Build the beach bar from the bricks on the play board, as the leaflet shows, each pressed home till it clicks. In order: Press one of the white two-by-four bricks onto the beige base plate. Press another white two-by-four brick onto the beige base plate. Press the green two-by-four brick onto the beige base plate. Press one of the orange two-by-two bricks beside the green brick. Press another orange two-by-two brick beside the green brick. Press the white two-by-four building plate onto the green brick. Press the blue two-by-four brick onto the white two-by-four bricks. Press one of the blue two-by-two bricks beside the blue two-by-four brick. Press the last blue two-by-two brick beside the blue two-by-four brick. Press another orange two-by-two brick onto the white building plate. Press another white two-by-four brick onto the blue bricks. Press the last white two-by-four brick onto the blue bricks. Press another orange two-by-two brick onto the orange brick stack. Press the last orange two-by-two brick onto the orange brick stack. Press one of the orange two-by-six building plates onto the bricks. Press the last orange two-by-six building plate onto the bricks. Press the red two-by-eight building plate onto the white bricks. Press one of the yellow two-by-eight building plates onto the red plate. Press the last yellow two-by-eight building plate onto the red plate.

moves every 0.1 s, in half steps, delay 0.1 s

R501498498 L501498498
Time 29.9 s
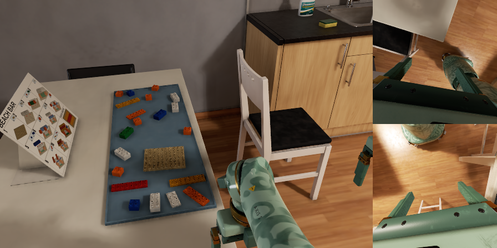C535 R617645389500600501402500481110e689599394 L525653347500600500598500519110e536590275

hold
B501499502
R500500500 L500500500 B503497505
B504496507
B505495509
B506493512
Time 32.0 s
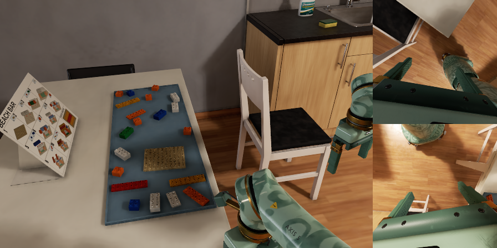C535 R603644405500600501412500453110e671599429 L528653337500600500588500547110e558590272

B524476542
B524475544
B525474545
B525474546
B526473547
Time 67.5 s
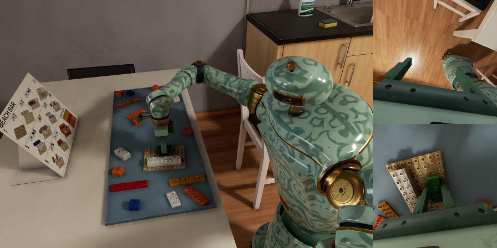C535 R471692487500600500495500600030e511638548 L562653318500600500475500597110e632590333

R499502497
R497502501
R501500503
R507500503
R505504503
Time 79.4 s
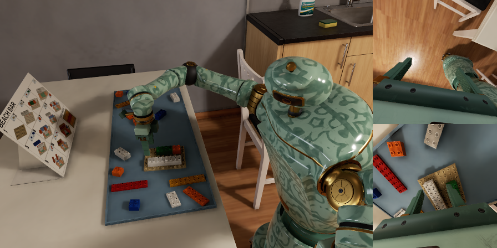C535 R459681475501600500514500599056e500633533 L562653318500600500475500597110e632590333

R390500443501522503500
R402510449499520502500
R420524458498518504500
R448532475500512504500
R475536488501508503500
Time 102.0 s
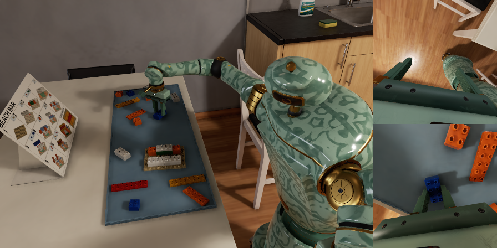C535 R463692554500600500418500557030e535642565 L561653318500600500475500597110e632590333

R513466398501534498500e482484491
R514478383501536498500e475482488
R516482379500538500500e468480483
R516484379498538499500
R517484377498536499500
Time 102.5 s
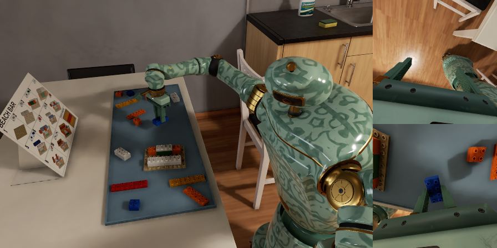C535 R466685527500600501439499579030e530638562 L562653318500600500475500597110e632590333

R517484377498536499500
R516484379498538499500
R515484376498538499500
R516486379500536500500
R517488382500536500500
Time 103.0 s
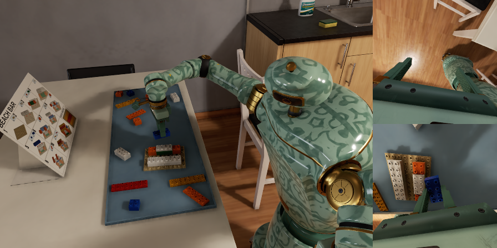C535 R470680495500600501468499595030e516634552 L562653318500600500475500597110e632590333

R514492387498534499500
R512506406498530499500
R509522429497524501500e468502456
R506530459497516501500e483508476
R503528484e493514492
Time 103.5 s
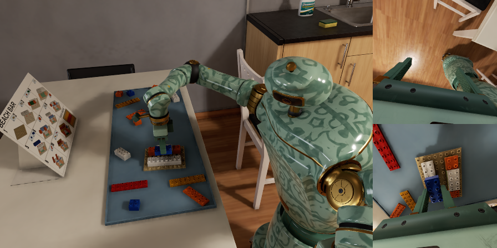C535 R472682472500600500494500600030e503633538 L561653318500600500475500597110e632590333

R501518498
R499506502500500500500
R500500500
hold
hold
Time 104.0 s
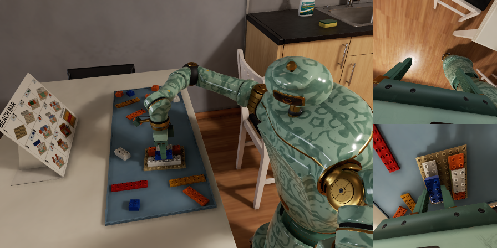C535 R472685471500600500496500600030e502635536 L562653318500600500475500597110e632590333

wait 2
R502502501
R500506500
R500510500
R500510500
R502510501
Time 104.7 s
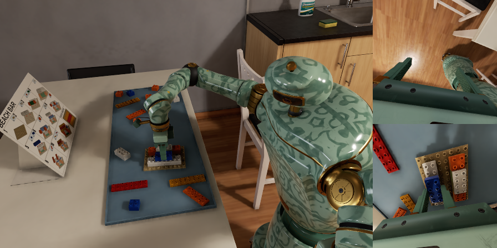C535 R472687471500600500496500600030e502635536 L562653318500600500475500597110e632590333

R502498501
hold
hold
hold
hold
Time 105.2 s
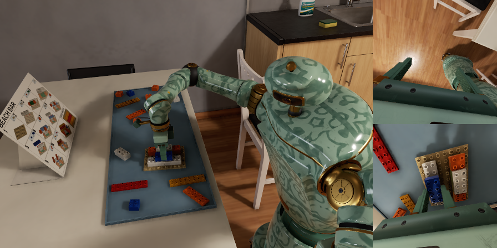C535 R472687471500600500496500600030e502636536 L562653318500600500475500597110e632590333

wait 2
R502500501
hold
R501502503
R500502504
R501500503
R504500500
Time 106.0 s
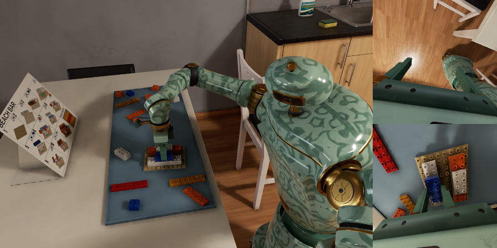C535 R472687471500600500495500600030e502636537 L562653318500600500475500597110e632590333

R501500498
R496500498
R496504498
R502508501
R504512502
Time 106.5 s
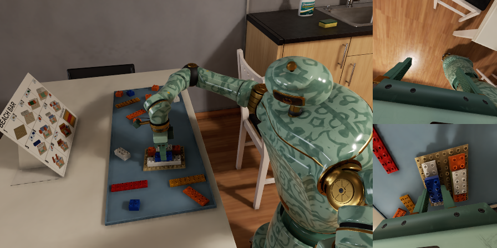C535 R472687471500600500496500600030e502636536 L562653318500600500475500597110e632590333

R504518502
R502522501
R502526501
R502528501
R500500500
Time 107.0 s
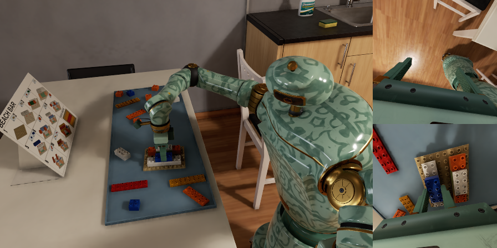C535 R472688471499600500496500600030e502636537 L562653318500600500475500597110e632590333

R502500501
hold
R504500502500500500500
hold
L500500500
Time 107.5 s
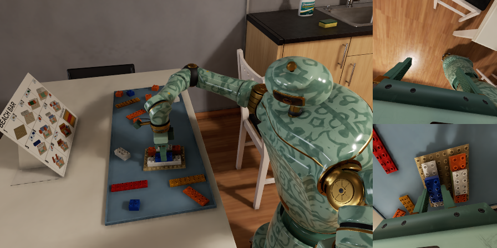C535 R472688471500600500496500600030e502636537 L562653318500600500475500597110e632590333

R502500501500500500514
hold
hold
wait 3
R501486498
R498460495
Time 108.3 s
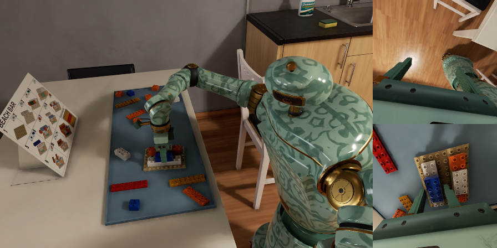C535 R472688471500600500496500600044e502636537 L562653318500600500475500597110e632590333

R491444478500502500507
R477452440501504498500
R465474406501504498505
R459492392500504500500
R459502392
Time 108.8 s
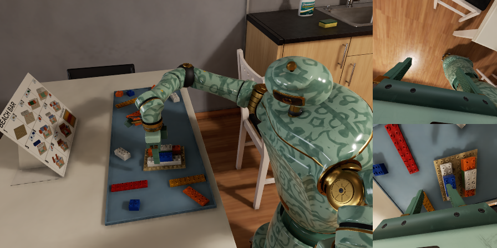C535 R467678457501600500498500600056e497631525 L561653318500600500475500597110e632590333

R457506391499504502500
R458508389499504502500
R459510392499504502500
R462516402499504502500
R471526422
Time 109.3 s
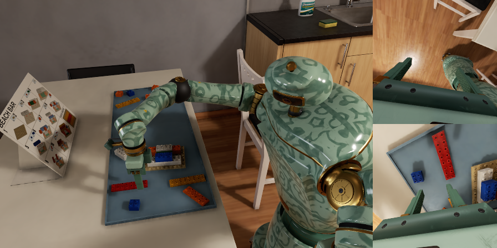C535 R455680429501600501501499600056e490631495 L561653318500600500475500597110e632590333

R479536446499502502500
R488538474
R495530493
R500516500
R500504500
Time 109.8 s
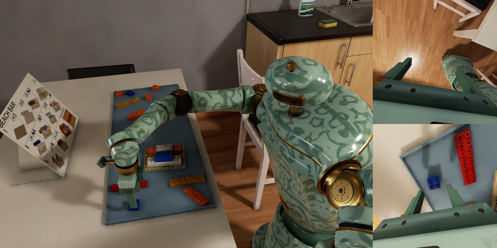C535 R452688420501600501503499600056e491635480 L561653318500600500475500597110e632590333

R500500500
hold
hold
R495514502499502502496
R488528501499504502500
R490532502
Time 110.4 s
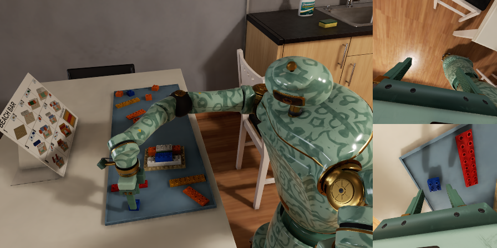C535 R451690420500600500503500600052e491636480 L562653318500600500475500597110e632590333

R496524500
R500512500500500500500
hold
hold
R502498501500500500460
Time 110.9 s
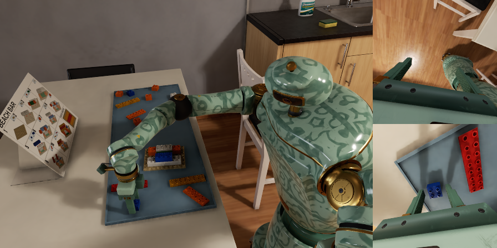C535 R450695420500600500504500600052e490640479 L561653318500600500475500597110e632590333

R502498501500500500460
R502498501500500500468
hold
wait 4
R512474517
R527450537500498500500
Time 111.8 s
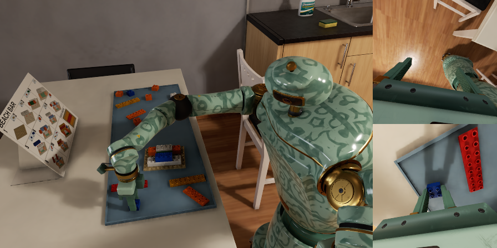C535 R450695420500600500504500600030e490640479 L561653318500600500475500597110e632590333

R547444569500496500500
R563456592500496500500
R572466605501496498500
R574472609502496496500
R574472606502494496500
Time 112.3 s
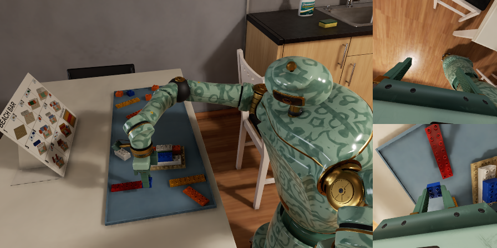C535 R460685434498600499502501600030e490633504 L561653318500600500475500597110e632590333

R574474606
R574476606501496498500
R571484602501496498500
R559504581501496498500
R541528557
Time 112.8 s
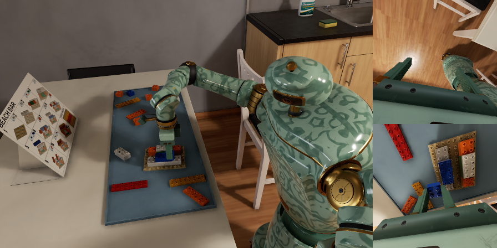C535 R480678464499600499497501600030e501631533 L562653318500600500475500597110e632590333

R521538530
R508534511501498498500
R504520502
hold
hold
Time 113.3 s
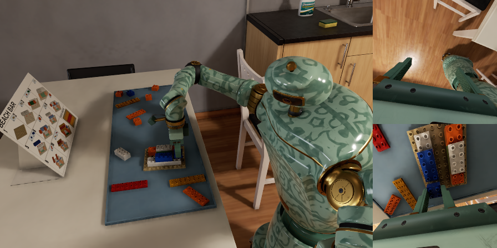C535 R486685471500600500496500600030e505636541 L561653318500600500475500597110e632590333

hold
hold
R497500501
R495504502
R493506501
R494508499
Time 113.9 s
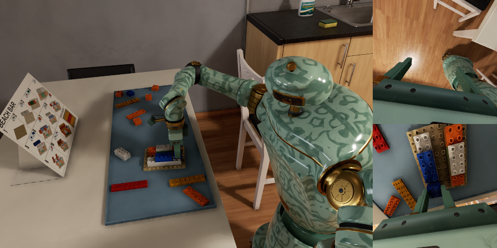C535 R485686472500600500496500600030e505636541 L562653318500600500475500597110e632590333

R496508498
R500510500
R502510501
R502498501
hold
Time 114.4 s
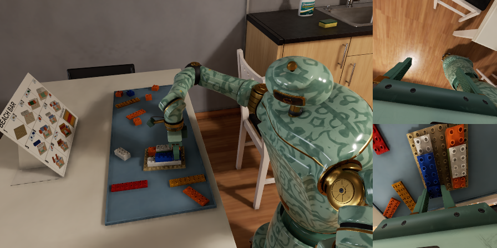C535 R484687471499600500496500600030e505637541 L562653318500600500475500597110e632590333

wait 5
R500500500
R500502500
R497502501
R496502500
R499502502
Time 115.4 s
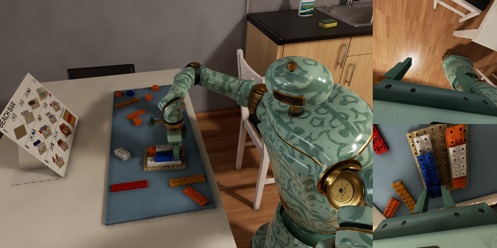C535 R484687471500600500496500600030e505637541 L562653318500600500475500597110e632590333

R503500504
R504500500
R503502495
R502506496
R499510502
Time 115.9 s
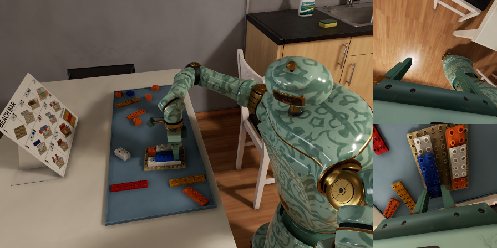C535 R484688471500600500496500600030e505637540 L562653318500600500475500597110e632590333

R499514502
R499518502
R499518502
R499522502
R499500502
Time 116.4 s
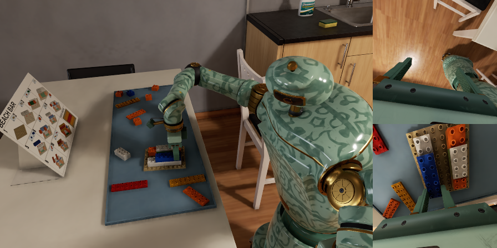C535 R484689471500600500496500600030e505637540 L562653318500600500475500597110e632590333

hold
hold
hold
hold
hold
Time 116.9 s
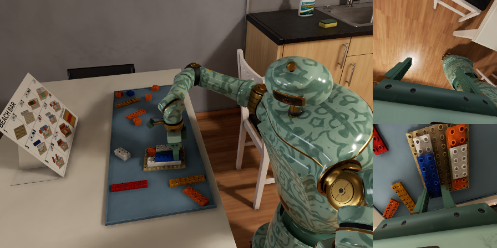C535 R484688471500600500496500600030e505637540 L562653318500600500475500597110e632590333

R502500501500500500514
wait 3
R500498500
hold
R500484500500500500511
R500460500
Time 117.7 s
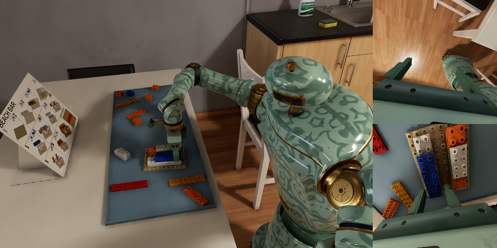C535 R484689471500600500496500600044e505637541 L562653318500600500475500597110e632590333

R502450501
R502456501
R500472500
hold
R502498501500500500503
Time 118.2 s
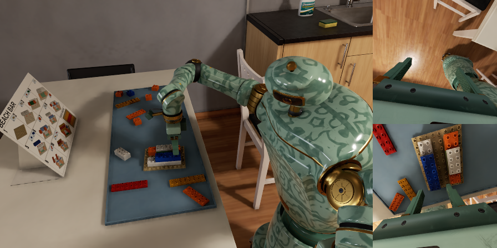C535 R484679471500600500496500600055e505633540 L562653318500600500475500597110e632590333

R502500501
hold
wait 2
B501498500
B504491501
B508481502
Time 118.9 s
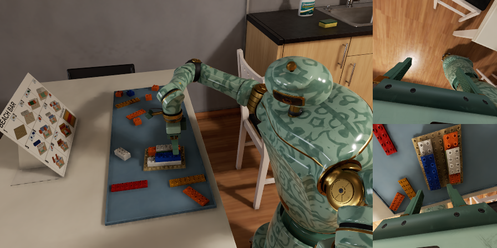C535 R484679471500600500496500600058e505633540 L561653318500600500475500597110e632590333

B513470503
B517462504
B520455505
B522449505
B523446505
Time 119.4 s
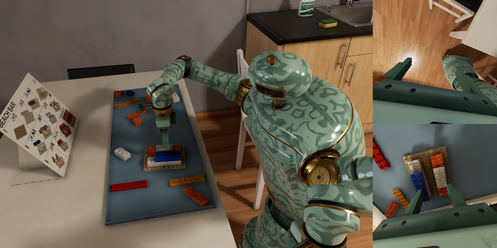C535 R473679484500600500495500600058e493633553 L552653331500600500474500597110e623590347

B523445505
B523447505
B522450505
B519456504
B515463504
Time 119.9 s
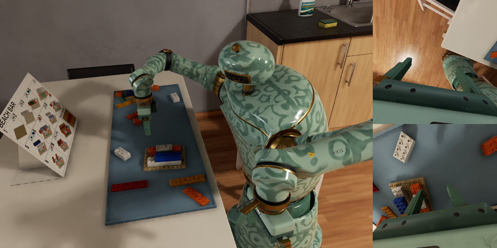C535 R454679505500600500493500600058e473633574 L536653354500600500472500596110e606590371

B512472503
B508482502
hold
hold
hold
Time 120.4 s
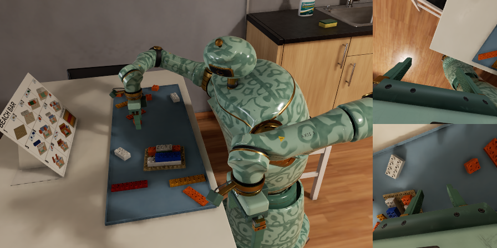C535 R445679514500600500492501600058e463633584 L528653364500600500471500596110e598590381

hold
R498500508
R492498536500494500500
R481500573500486500500
R470500605500482500500
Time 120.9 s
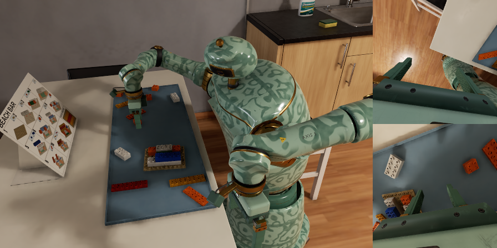C535 R444679517500600500490500600058e465633586 L528653364500600500471500596110e599590381

R466500623500478500500
R465500629500476500500
R464502631500476500500
R463502633502478501500
R461502632502478501500
